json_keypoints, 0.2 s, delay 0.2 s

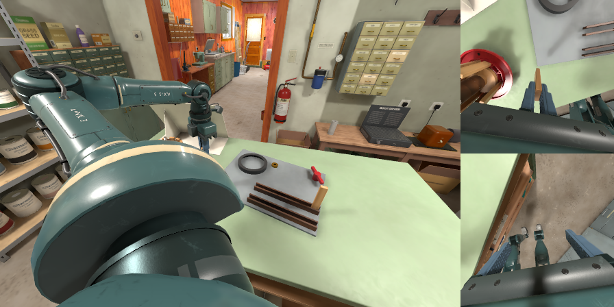R 379 -171 1079, 0 0 -100, 0 -100 0, 110. L 217 567 1043, 0 -1 -100, 18 -98 1, 11. Base. Head 63 35. Camera 70 78 1389, 37 72 -58, 89 -46 0
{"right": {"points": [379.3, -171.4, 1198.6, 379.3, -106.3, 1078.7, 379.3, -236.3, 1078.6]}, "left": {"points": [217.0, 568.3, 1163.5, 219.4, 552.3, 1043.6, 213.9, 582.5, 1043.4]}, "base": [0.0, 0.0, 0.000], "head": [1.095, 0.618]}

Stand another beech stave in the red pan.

{"right": {"points": [379.3, -171.2, 1198.8, 379.3, -106.2, 1078.9, 379.3, -236.2, 1078.8]}, "left": {"points": [153.0, 654.7, 1164.0, 157.2, 645.3, 1044.0, 148.2, 663.1, 1043.9]}}
